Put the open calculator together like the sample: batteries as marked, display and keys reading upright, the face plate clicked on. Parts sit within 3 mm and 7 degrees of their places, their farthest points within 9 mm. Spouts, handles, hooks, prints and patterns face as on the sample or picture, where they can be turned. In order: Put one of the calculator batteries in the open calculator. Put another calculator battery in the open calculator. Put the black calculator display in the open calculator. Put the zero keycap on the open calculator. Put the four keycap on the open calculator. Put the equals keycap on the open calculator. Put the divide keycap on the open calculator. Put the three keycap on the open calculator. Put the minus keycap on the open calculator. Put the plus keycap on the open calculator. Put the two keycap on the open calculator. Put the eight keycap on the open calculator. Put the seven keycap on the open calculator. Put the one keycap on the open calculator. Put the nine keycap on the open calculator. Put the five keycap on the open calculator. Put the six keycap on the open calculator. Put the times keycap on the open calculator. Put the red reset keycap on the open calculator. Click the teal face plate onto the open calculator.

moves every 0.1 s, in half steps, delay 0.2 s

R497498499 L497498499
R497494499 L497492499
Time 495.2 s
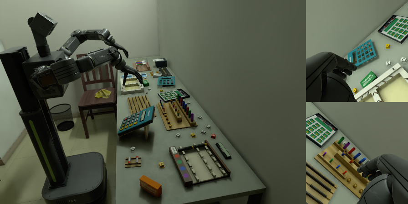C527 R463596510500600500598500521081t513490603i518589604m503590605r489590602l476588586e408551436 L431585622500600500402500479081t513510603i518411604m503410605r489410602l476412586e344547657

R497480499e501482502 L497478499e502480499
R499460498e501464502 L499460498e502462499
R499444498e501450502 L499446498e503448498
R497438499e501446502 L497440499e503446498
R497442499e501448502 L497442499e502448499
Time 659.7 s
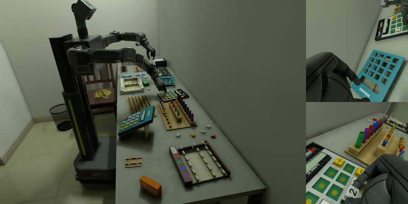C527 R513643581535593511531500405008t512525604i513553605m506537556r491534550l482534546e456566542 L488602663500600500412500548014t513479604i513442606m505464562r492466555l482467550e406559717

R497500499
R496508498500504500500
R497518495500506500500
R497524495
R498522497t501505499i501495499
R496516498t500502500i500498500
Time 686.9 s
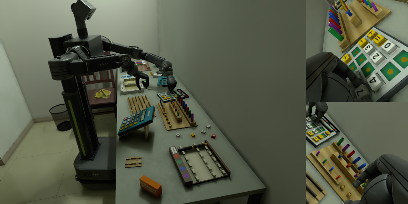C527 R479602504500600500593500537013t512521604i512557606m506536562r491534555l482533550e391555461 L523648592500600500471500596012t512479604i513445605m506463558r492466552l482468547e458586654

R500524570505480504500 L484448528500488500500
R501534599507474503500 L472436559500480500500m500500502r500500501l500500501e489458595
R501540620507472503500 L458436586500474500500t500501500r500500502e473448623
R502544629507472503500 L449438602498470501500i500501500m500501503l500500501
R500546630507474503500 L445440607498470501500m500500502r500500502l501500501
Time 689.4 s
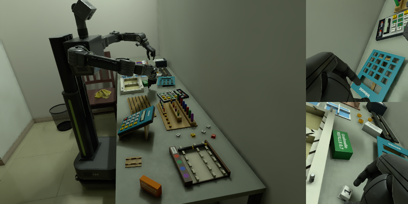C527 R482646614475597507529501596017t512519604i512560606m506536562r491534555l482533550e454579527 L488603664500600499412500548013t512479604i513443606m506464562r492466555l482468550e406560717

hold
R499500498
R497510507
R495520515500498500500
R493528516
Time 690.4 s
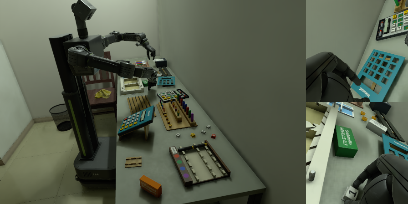C527 R482651616475597507528500596010t512523604i512555606m506536562r491534555l482533550e453583531 L488603664500600499412500548013t512479604i513443606m506464562r492466555l482468550e406560717

Rt501501500
Rt501503499i501494498m500500499l501500499
Rt500506498i501494497m500500497r500500498l501500498
Rt500509498i501493498
R498492497500502500500m500500497r500500498l500500498
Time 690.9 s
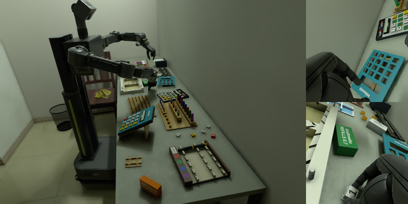C527 R482652616475597507528501596008t513523604i513552605m506536561r491534555l482533549e453583531 L488603664500600499412500548013t512479604i513443606m506464562r492466555l482468550e406560717

R498478497500510500500t501508499m500500497r500500498l500500498
R501464495500520500500t501506499i501492498r500500498e509460483
R504462491501532502500e511446479
R508466486501542502500m500500498r500501498l500501498
R509470483501546502500
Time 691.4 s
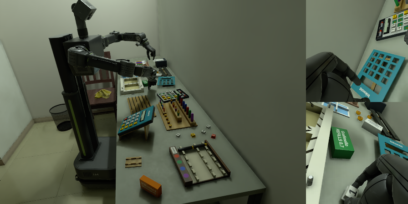C527 R483647616476597510540501592008t513524605i513552606m506537557r492534551l482533547e454578528 L488603664500600499412500548013t512479604i513443606m506464562r492466555l482468550e406559717

R510470482501548502500e507442484
R511470479504548502500e501466474
R513472478504550502500e495498468
R516474476501550502500
R518478475501550502500
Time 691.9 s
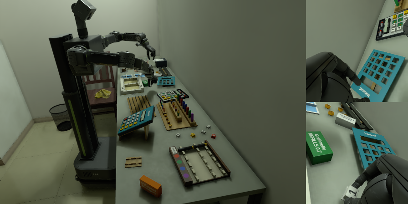C527 R486641612480596519569500572008t513524605i513552606m506537556r492535550l482534545e455568523 L488603664500600499412500548013t512479604i513443606m506464562r492466555l482468550e406560717

R520480474503550501500
R520482474503550501500
R521484473503550501500
R520488472502550499500
R522492471502548499500
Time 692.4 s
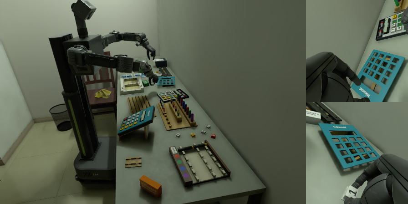C527 R490637608486596526589501546008t513524605i513552606m506537556r492535550l482534545e453571517 L488603664500600499412500548013t512479604i513443606m506464562r492466555l482468550e406559717

R522494471502548499500e496518498
R522496471503548501500e497514499
R522498471503550501500e498512501
R520500472502550499500
R520500472502548499500
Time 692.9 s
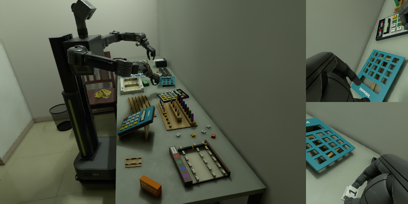C527 R496636602496595531599500511008t513524605i513552606m506537556r492535550l482534545e452575515 L488603664500600499412500548013t512479604i513443606m506464562r492466555l482468550e406559717

R521500473502548499500e503508517
R521500473502548499500e504502519
R521502473502548499500e504502519
R521504473502550499500e503508521
R520506474502550499500e506502526
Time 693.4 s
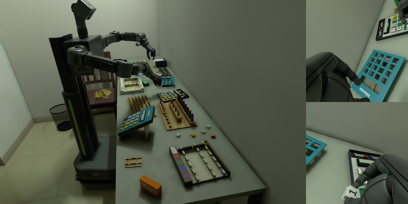C527 R501636596508595531597500476008t513524605i513552606m506537556r492535550l482534545e452577517 L489603664500600499412500548013t512479604i513443606m506464562r492466555l482468550e406559717

R518506475502548499500e510488533
R516508476501548497500e515472540
R516508479501548497500e516464546
R514508480501550497500e514466552
R513508483502550499500e513468557
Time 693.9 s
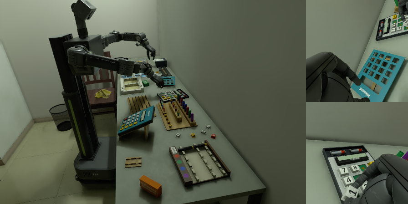C527 R505638591519594528582500443008t513524605i513552606m506537556r492535550l482534545e454574524 L488603664500600499412500548013t512479604i513443606m506464562r492466555l482468550e406559717

R511510484502550499500e511472561
R510512485501548497500e507480559
R507512489501548497500e505478567
R505514492501548497500e502478573
R502512496499548498500e498476578
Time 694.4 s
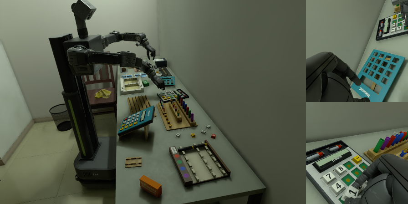C527 R509641588529593520556500417008t513524605i513552606m506537556r492535550l482534545e456568536 L489603664500600499412500548013t512479604i513443606m506464562r492466555l482468550e406559717

R499510498499544498500e495482573
R497504499
hold
R498500497500504500500
hold
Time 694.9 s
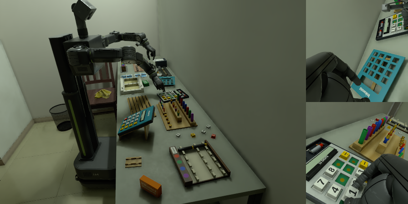C527 R509643587535593511533499406008t513524605i513552606m506537556r492535550l482534545e456565548 L488603664500600499412500548013t512479604i513443606m506464562r492466555l482468550e406559717

hold
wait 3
R496500500
hold
hold
hold
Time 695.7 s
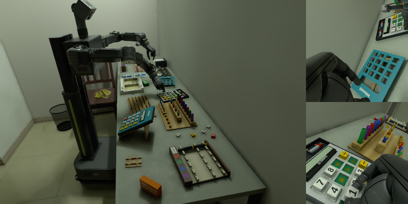C527 R509643587535593511532499405008t513524605i513552606m506537556r492535550l482534545e456565548 L488603664500600499412500548013t512479604i513443606m506464562r492466555l482468550e406559717

R500508496
R500516493500502500500
R500522493
R498520497t500506499i500495499
R496516498t500502500i500498500
R493510497t500499500i500501500
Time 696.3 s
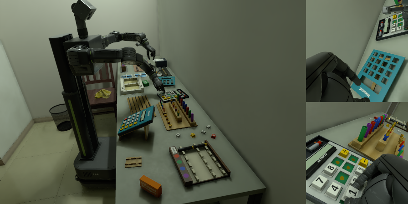C527 R509647587535593511531499405008t513524605i513552606m506537556r492535550l482534545e456567549 L489603664500600499412500548013t512479604i513443606m506464562r492466555l482468550e406559717

hold
Rt500498500i500502500
Rt500497500i500502500
Rt499495500i500504500
Rt499495500
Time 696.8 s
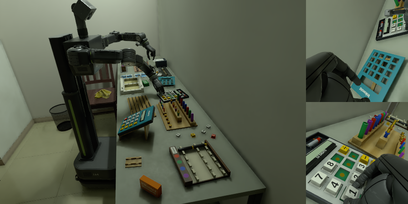C527 R509648587535593511531499405010t513523605i513554606m506537556r492535550l482534545e456568549 L488603664500600499412500548013t512479604i513443606m506464562r492466555l482468550e406559717

Rt499495500i500505500
R497492495500498500500i499505500
R495472484499490503500
R491454468500480504500i499505500
R482444446497468507500t500502500
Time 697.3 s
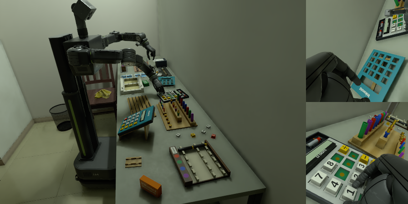C527 R509648587534593511532499405016t513518605i513556605m506537556r492535550l482534545e456567547 L488603664500600499412500548013t512479604i513443606m506464562r492466555l482468550e406559717

R474446429496460509500t500503500i500501500m500500503r500500502l500500501
R471450415494454510500t500504500i500498500m500500505r500499503e493442379
R469452412494452510500m500500505r500498503
R468452410493452509500m500500502r500499503l500500501
R469452412493452509500m500500502l500500501
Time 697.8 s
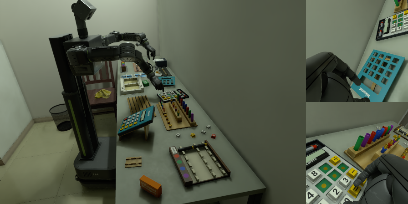C527 R504636572524595517558499419015t513520605i512559606m506536560r492534553l482534546e456554525 L488603664500600499412500548013t512479604i513443606m506464562r492466555l482468550e406559717

R468454410493454509500i500499500l500500501
R469456412492452510500r500500501l500500501e445462384
R466456411491452508500l500500501e433484375
R466456411490452506500l500500501e423500374
R468454410491454505500l501499503e411512378
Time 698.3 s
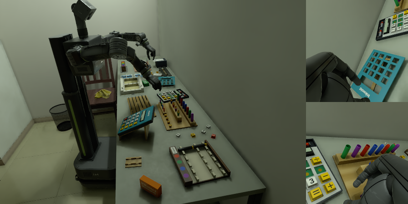C527 R497627555513597518581500441014t513521605i513558606m506536562r492533555l481534547e445544500 L488603664500600499412500548013t512479604i513443606m506464562r492466555l482468550e406559717

R469456412490454503500e401516384
R469454412490452503500e395516397
R467454413489452504500e393518410
R467454413488452503500e390512421
R467456413489452502500
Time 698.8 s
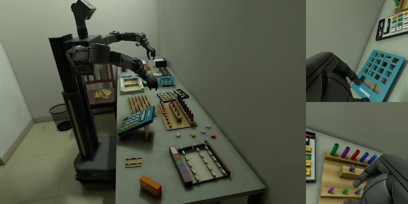C527 R490617535504599514597500476014t513521605i513558606m506536562r492533555l482533550e424547476 L488603664500600499412500548013t512479604i513443606m506464562r492466555l482468550e406559717

R468456414488452500500
R468456414488452500500e398526454
R466456415488452500500e403530462
R467458417488452500500
R469460425489450497500
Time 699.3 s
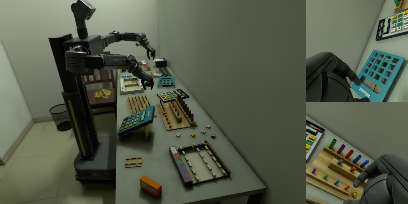C527 R484609518500600507600500507014t513521605i513558606m506536562r492533555l482533550e402551464 L488602664500600499412500548013t512479604i513443606m506464562r492466555l482468550e406559717

R476468440489456497500
R485480463
R493490483497486499500
hold
hold
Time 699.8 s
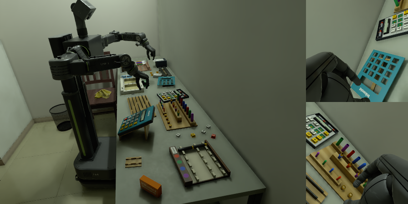C527 R478602505500600500594500535014t513521605i513558606m506536562r492533555l482533550e391555461 L488602663500600500412500548013t512479604i513443606m506464562r492466555l482468550e406559717

hold
hold
B501497500
B502492500
B503485500
R500502496500500500500 B504479500
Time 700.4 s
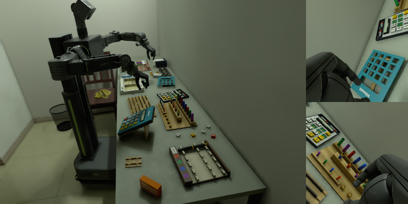C527 R478602504500600500593500537014t513521605i513558606m506536562r492533555l482533550e391555460 L489603663500600499412500548013t512479604i513443606m506464562r492466555l482468550e406559715

B506472500
B508466500
R498500497 B509460500
B510454500
B511449500
